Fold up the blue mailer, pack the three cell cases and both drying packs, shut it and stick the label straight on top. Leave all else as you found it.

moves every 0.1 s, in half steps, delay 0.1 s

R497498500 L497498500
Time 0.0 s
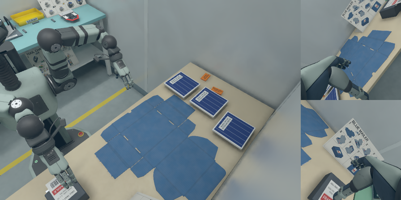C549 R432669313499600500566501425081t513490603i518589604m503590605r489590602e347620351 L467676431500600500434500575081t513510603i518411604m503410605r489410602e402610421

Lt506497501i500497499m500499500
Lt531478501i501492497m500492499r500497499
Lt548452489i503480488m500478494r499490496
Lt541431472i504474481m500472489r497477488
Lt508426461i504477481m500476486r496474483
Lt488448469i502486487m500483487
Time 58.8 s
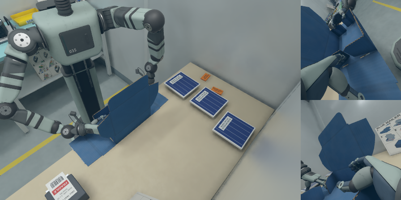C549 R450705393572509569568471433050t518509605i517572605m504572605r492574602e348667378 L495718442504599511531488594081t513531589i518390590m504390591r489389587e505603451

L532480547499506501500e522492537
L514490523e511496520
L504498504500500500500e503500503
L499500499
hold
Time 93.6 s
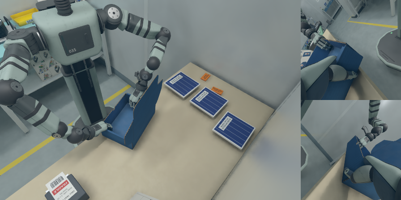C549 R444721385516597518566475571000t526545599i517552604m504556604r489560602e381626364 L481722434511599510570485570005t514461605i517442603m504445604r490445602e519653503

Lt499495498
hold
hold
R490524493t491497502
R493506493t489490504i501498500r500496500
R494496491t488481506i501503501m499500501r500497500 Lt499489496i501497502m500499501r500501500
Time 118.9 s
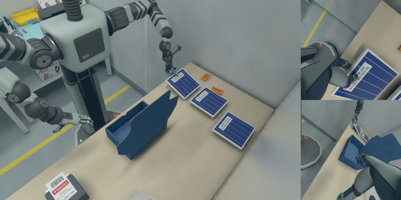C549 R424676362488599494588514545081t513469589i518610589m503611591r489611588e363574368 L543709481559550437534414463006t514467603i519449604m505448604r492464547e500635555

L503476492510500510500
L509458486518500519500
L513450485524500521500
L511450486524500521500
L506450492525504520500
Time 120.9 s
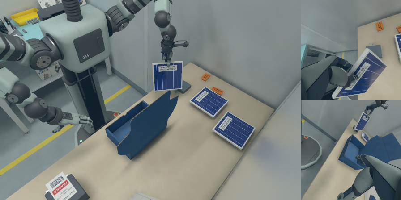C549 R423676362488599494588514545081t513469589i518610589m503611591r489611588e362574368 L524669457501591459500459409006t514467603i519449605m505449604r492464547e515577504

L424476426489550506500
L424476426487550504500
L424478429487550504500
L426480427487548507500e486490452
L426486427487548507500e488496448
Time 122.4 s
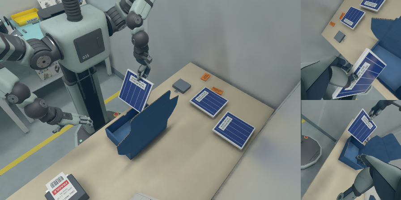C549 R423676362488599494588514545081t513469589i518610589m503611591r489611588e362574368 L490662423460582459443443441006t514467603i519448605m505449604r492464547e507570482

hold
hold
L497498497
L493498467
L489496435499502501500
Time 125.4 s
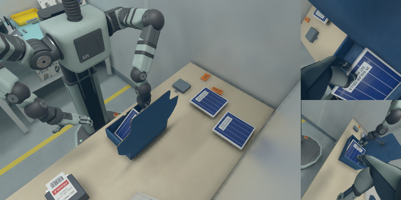C549 R423676362488599494588514545081t513469589i518610589m503611591r489611588e362574368 L493704393460583461441444442006t513465602i519446606m505446605r492464547e504599442

L506524511503494497500m500501499
L507524510503496497500t500501500i499502499
L506526509504500496500t500501500i499501499m500500499
L506524509506500494500t500506500i499498499m500497499
L504524510506500494500t500507501i500501499m500498499r500501502
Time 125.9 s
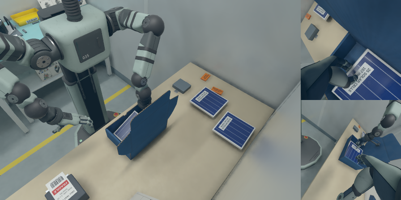C549 R423676362488599494588514545081t513469589i518610589m503611591r489611588e362574368 L495710395463584461442446439011t512468603i519443606m505445606r492464547e504604440

L504520510507500493500t501512501i500498499m500495499r500501504
L506514509507500490500t501511501i501499499r500502505
L504512507507500490500t500511501i501495499m500494500r500501505
L504512507509500492500t500505501m501497501r500501504
L504512507510500490500t500504501i500493500m501495501r500500503
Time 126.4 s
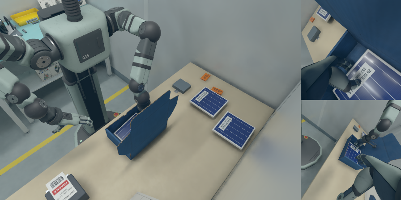C549 R423676362488599494588514545081t513469589i518610589m503611591r489611588e362574368 L496716396468589467439454436029t513481604i520439605m505439605r492466551e500608436

L504504507509500492500t500502500i500495500m500496500
L500470508506500494500t500504500i500496501m500495500r500500501
L496434507t500502500i500500501m500499500
L494416508i500502500
L494414511i500502500m500502500
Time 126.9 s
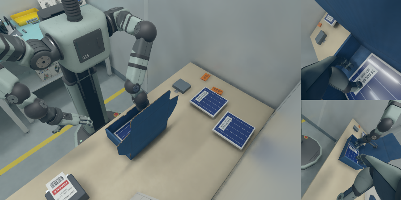C549 R423676362488599494588514545081t513469589i518610589m503611591r489611588e362574368 L497712398474593473436463433043t513487604i520431605m505432605r492466555e496604435

L496414510t500497500
L494420508t500499500i500501500m500502500
L497452506m500501500
L499484504t500501500i500501500
L500498503
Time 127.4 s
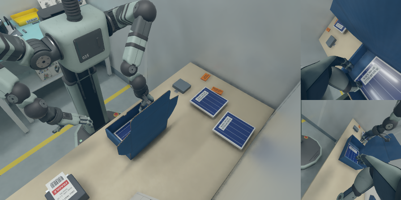C549 R423676362488599494588514545081t513469589i518610589m503611591r489611588e362574368 L496692400475593473436463433040t513486605i520434605m505434605r492466555e496589441

L501500501499500501500
hold
hold
L499498504
hold
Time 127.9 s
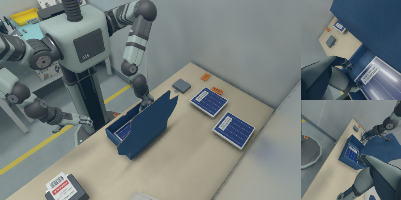C549 R423676362488599494588514545081t513469589i518610589m503611591r489611588e362574368 L496692400474593473436462433040t513487605i520434605m505434605r492466555e496589442

L511500526494490497500
L531502565482470493500
L554504587475456494500
L577506581477450500500
L591510570480448503500
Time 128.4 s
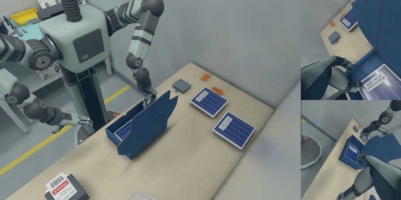C549 R423676362488599494588513545081t513469589i518610589m503611591r489611588e362574368 L502692410484590459448457426040t513487605i520434605m505434605r492466555e506587452

L593510560483448503500
L593510560483448503500
L593510560483448503500
L593510560483450503500
L593510560483450503500e533530585
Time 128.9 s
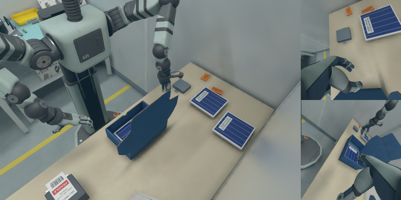C549 R423676362488599494588513545081t513469589i518610589m503611591r489611588e362574368 L528695426507581441488442419040t513487605i520434605m505434605r492466555e522591476

L593510560483450503500e526532581
L590510560484450501500e519530574
L591508559483450500500
L590508560483450500500
L589510559484452501500
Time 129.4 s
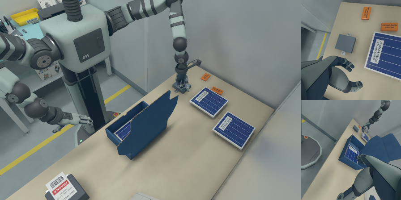C549 R424676362488599494588514545081t513469589i518610589m503611591r489611588e362574368 L554697442535571439525430433040t513487605i520434605m505434605r492466555e528599498

L589508559483452503500
L569506547487462501500
L532502524493480499500
hold
hold
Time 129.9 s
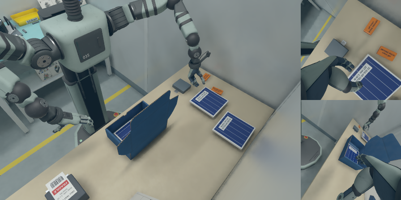C549 R424676362488599494588514545081t513469589i518610589m503611591r489611588e362574368 L574699455555564447547423456040t513487605i520434605m505434605r492466555e529605509

hold
hold
L497498500
L496498499
hold
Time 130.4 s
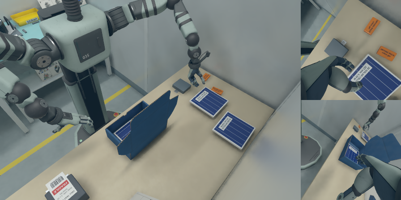C549 R424676362488599494588514545081t513469589i518610589m503611591r489611588e362574368 L574699455556564447546423456040t513487605i520434605m505434605r492466555e529605509

hold
hold
L496524501
L493552501499502499500
L492562500497502497500
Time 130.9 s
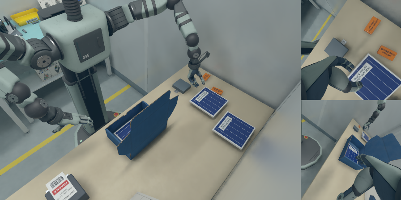C549 R424676362488599494588514545081t513469589i518610589m503611591r489611588e362574368 L573701454556564447546423456040t513487605i520434605m505434605r492466555e529606508

L493558499497500497500
L501552490497500497500
L511544480497500497500
L526526469497500497500
L533508465497502497500t500498500i500502500m500502500
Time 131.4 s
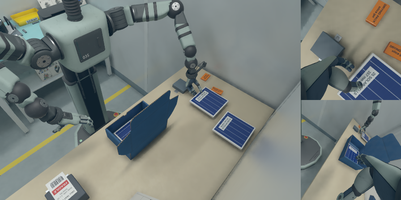C549 R424676362488599494588514545081t513469589i518610589m503611591r489611588e362574368 L574717452556562445544421457040t513487605i520434605m505434605r492466555e531615502

L521498476497502497500t500497500
L506496494497500497500t500491499i500504500m500503499r500500499
L499492504t501484497i499508499m500507498r500500497
L496490504496500496500t501484497i499509499m500508498
L496490504496500496500t501484495i499510498m500509498r500500498
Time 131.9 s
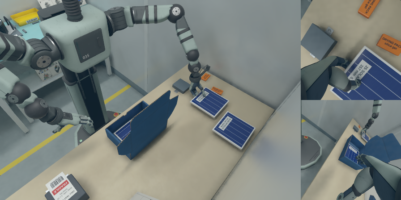C549 R424676362488599494588514545081t513469589i518610589m503611591r489611588e362574368 L579717447557559443542419459026t513478604i520439605m505439604r492466554e532617498

L496490504496500496500t500492498i500506499m500505499r500500498
L494488503496500496500t501493498i500505499m500505499r500500498
L496488504496500496500t501493498r500500498
L496488504496500496500t501488496i499508498m499509498r500500498
L497488503496500496500i499508498r500500498
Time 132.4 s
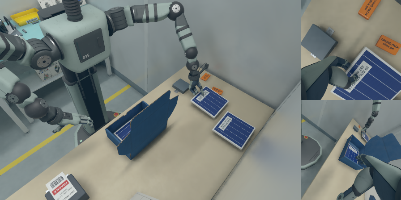C549 R424676362488599494588514545081t513469589i518610589m503611591r489611588e362574368 L578715447560555441539416462009t514468602i519446604m505446603r492466550e532616502

L496486501496500496500t501488495i499509498m500509497r500499498
L496486501496500496500t501486495m500509497
L499486501t501485494r500499499
L500486500499500499500i499508498r500499499
L501486499t502484493i499509498m499509497
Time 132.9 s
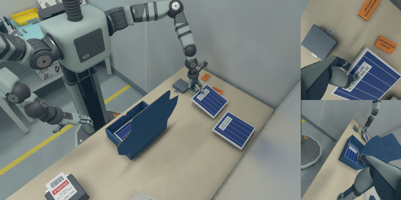C549 R424676362488599494588514545081t513469589i518610589m503611591r489611588e362574368 L578712447562550439536414465007t513468603i519448604m505448604r492465548e531614505

L501486499r500499499
L499490499
L499490499501500501500t502482492m500509497
L506468492510500510500
L511442486520500520500
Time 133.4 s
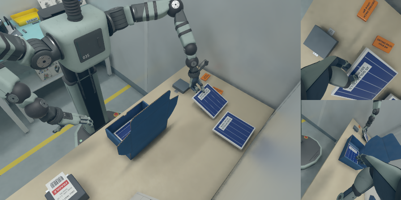C549 R424676362488599494588514545081t513469589i518610589m503611591r489611588e362574368 L578709447561551440537414464006t513468603i519449605m505449604r492464547e531613505

L510430485524504521500
L507428490524508521500
L501428499522514520500
L496428504521520519500
L494430506522522517500
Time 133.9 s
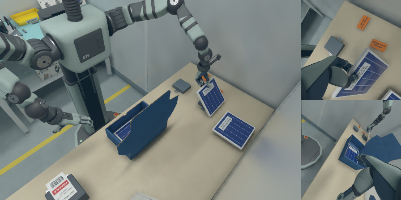C549 R424676362488599494588514545081t513469589i518610589m503611591r489611588e362574368 L581693445546573449548432445006t514468603i519449605m505450604r492464547e529602491

L490430504521524516500
L462430501517532503500
L429436502513540493500
L408452498507544496500
L400468489501544501500
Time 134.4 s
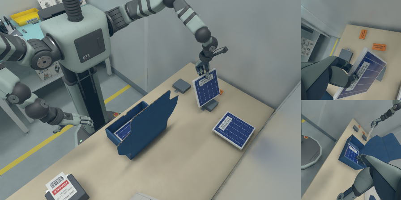C549 R424676362488599494588514545081t513469589i518610589m503611591r489611588e362574368 L572676445526585454535447423006t514469603i519449605m505451604r492464547e522588484

L398478482501544504500
L400480481501544504500
L398480479500546506500t500480491m500507497
L395480482499546507500
L397478484500544506500
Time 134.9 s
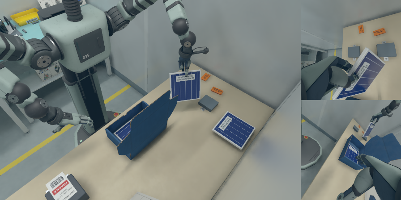C549 R424676362488599494588514545081t513469589i518610589m503611591r489611588e362574368 L544669441503586449501449414006t514468603i519449605m505451604r492464547e515577491

L395478482500544506500
L397478478500544506500
L398478474497544506500
L401480468493544504500
L403482464491544503500
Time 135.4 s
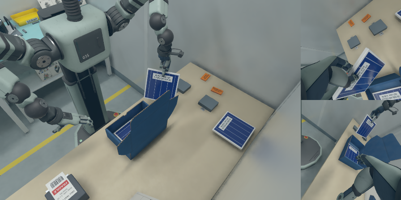C549 R424676362488599494588514545081t513469589i518610589m503611591r489611588e362574368 L516664435478586453468448420006t514468603i519449605m505450604r492464547e508570490

L403488461490544501500
L411494464490540501500
L445496478494524503500
L480498494
L500498503
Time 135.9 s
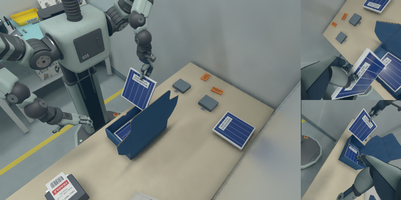C549 R423676362488599494588514545081t513469589i518610589m503611591r489611588e362574368 L493662426462583459444444439006t514468603i519449605m505450604r492464547e503566483

hold
hold
hold
hold
L501498504497500500500
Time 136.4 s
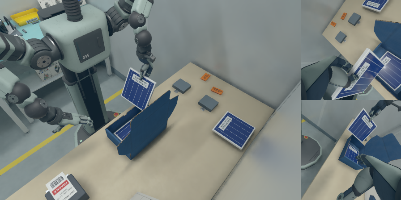C549 R424676362488599494588514545081t513469589i518610589m503611591r489611588e362574368 L492662425460582459444443440006t514468603i519449605m505450604r492464547e503566484

hold
hold
hold
hold
L489496466500502500500
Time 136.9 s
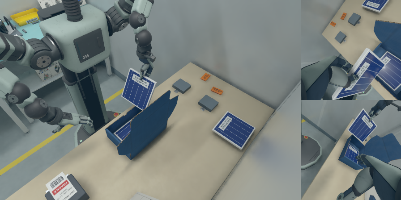C549 R424676362488599494588514545081t513469589i518610589m503611591r489611588e362574368 L493662425461582458444442441006t514468603i519449605m505450604r492464547e503566484

L481496429500504500500
L478498415500506500500
L478498415499506501500
L481500415499504501500
L487502418499504501500
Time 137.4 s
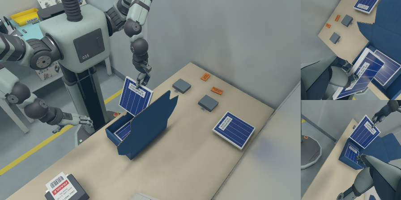C549 R423676361488599494588514545081t513469589i518610589m503611591r489611588e362574368 L489662408459582460442443442006t514468603i519449605m505450604r492464547e498568469

L495508418497504500500
L499516422497504500500
L498530449
L496544479
L496550496
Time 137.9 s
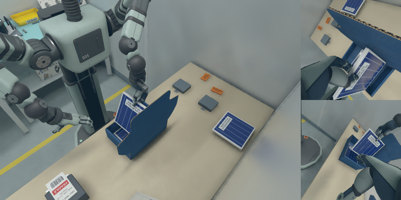C549 R423676361488599494588514545081t513469589i518610589m503611591r489611588e362574368 L487667387457582462440443445006t514468603i519449605m505450604r492464547e492575451

L494548497
L494548494
L496550493
L493550493
L497546497
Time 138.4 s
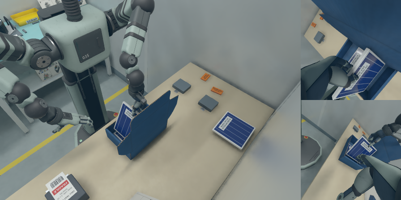C549 R423676362488599494588514545081t513469589i518610589m503611591r489611588e362574368 L485682384457582461440442445006t514468603i519449605m505450604r492464547e493584443

L510536513499500499500
L522526528t500479490i500507498
L529524536
L529526533
L528530531
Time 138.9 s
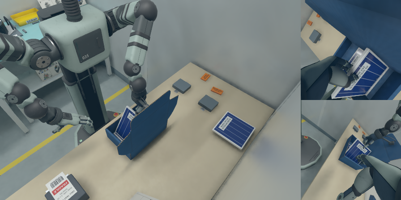C549 R423676362488599494588514545081t513469589i518610589m503611591r489611588e362574368 L489692388458582461439442445006t514468603i520449605m505450604r492464547e497589442

L525532528t499483492
L517530523501498499500t499485493m499508496
L508526514503494497500t499490496i499506498m500507497
L506524511503492497500t500497499i500502499m500503499
L504524510503494497500t500501501i500500499m500501500
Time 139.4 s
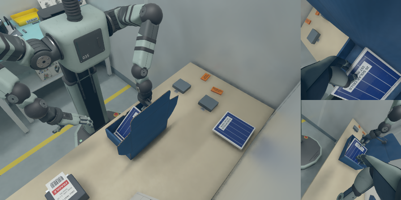C549 R424676362488599494588514545081t513469589i518610589m503611591r489611588e362574368 L494700393458582461440443444006t513466602i520447606m505448605r492464547e502594443

L504524510503494497500t500502501i499500500m500500499
L503524511503494497500t500501500i499501500
L506524511504496496500t500501500i500501500
L507524510504498496500t501502499i500501499m500500499
L507524510504500496500t500507500i500498499m500496499r500501501
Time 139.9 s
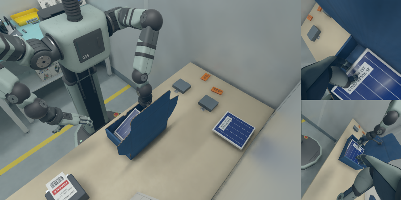C549 R424676362488599494588514545081t513469589i518610589m503611591r489611588e362574368 L496707396463584461442446439012t513469603i520443606m506445606r492464547e502598441

L507524510506500494500t500506501i499501499m499498499r500501503
L504520510507500493500t500510501i499498499m499495499r500501504
L504514507507500493500t500507501m499496500r500501505
L504512507509500492500t499508501i500495499m500495500r500501505
L503512509510500490500t499504501i500497500m500498501r500501504
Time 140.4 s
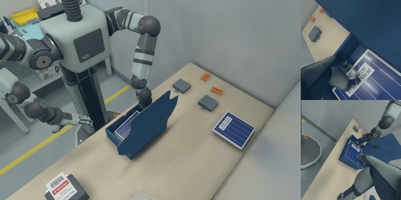C549 R423676362488599494588514545081t513469589i518610589m503611591r489611588e362574368 L497714397467588466440453436026t513479604i520440605m505440605r492465551e500603437

L504510507509500489500t500506501i500494500m500495501
L504504507507500490500t500503500i500497500m500497500
L500470508504500496500t500505500i500495500m501495500r500500501
L497434511t500502500i500501501m500499500
L497414511t500502500i500500501m500497500
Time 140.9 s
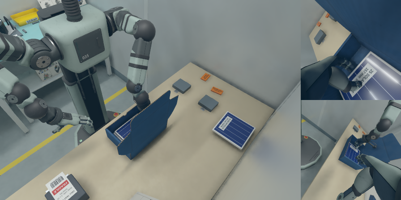C549 R423676362488599494588514545081t513469589i518610589m503611591r489611588e362574368 L498714399474593473436462433039t513486605i520433605m505435605r492466555e495603434

L496414510i500502500m500498500
L494414508m500500499
L494420508m500502500
L496450504
hold
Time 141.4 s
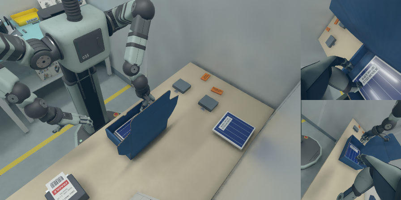C549 R423676362488599494588514545081t513469589i518610589m503611591r489611588e362574368 L497691401474593473436463432041t513487605i520434605m505433605r492466555e494586442

hold
hold
hold
hold
L504498541492470500500
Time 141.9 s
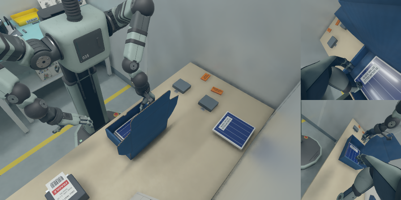C549 R424676362488599494588514545081t513469589i518610589m503611591r489611588e362574368 L497689401474593473437463432040t513487605i520434605m505434605r492466555e493585443

L509498578483440500500
L521498584480430503500
L530500577483428506500
L533500568484426507500
L533500565484426507500
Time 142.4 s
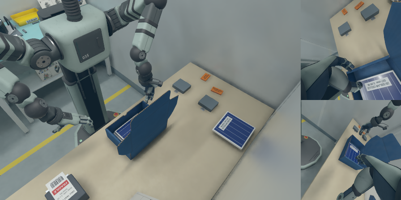C549 R424676362488599494588514545081t513469589i518610589m503611591r489611588e362574368 L502689416492588452475452416040t513487605i520434605m505434605r492466555e508583458

L535500567484426507500
L533498563486432506500
L519498540491458503500
hold
L500500503
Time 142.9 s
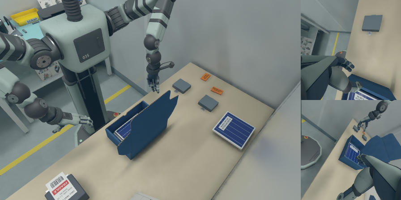C549 R424676362488599494588514545081t513469589i518610589m503611591r489611588e362574368 L511689431520581445528441424040t513487605i520434605m505434605r492466555e519585479

hold
hold
B500505493
B499512481
B498521467
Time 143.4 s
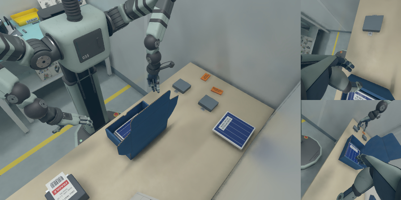C549 R423676362488599494589513544081t513469589i518610589m503611591r489611588e362574369 L511689431520581445527441424040t513487605i520434605m505434605r492466555e520585479

B497529456
B496536445
L501500504 B496542437
B497546430
B497547427
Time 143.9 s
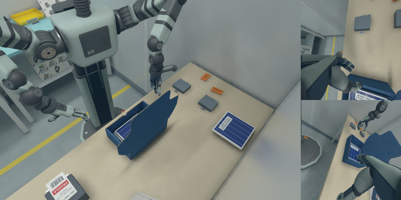C549 R416676372487599496594514530081t513469589i518610589m503611591r489611588e356574392 L513689427511581442515441420040t513487605i520434605m505434605r492466555e531585472

B497548426
B497547427
B497544432
B497540438
B497534447
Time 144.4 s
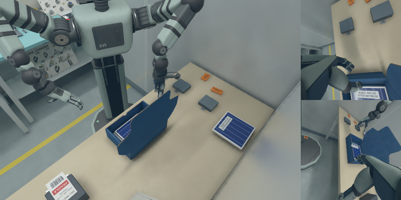C549 R407676395486599500599514500081t513469589i518610589m503611591r489611588e355574428 L516689418494581442491441420040t513487605i520434605m505434605r492466555e545585457

B498528458
B498519471
B499510483
hold
hold
